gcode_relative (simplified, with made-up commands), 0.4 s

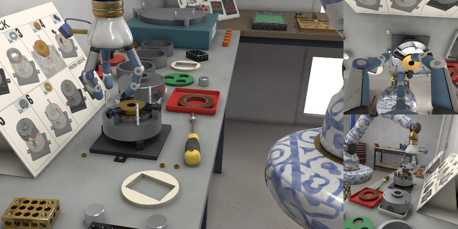R 557 44 140, 1 1 -100, -43 -90 -1, 53, tips 0 -36 147, 30 17 147, -29 17 147. Base. Camera 264 733 426, 21 -88 -42, -97 -24 0

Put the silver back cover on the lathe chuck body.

G91 G1 X3.8 Y-37.2 Z8.7 A-0.2 B-0.2 C7.3 S108.4
M100 (thumb) 0.0 -22.4 0.2
M100 (index) 19.0 12.1 0.3
M100 (middle) -19.5 12.0 0.3
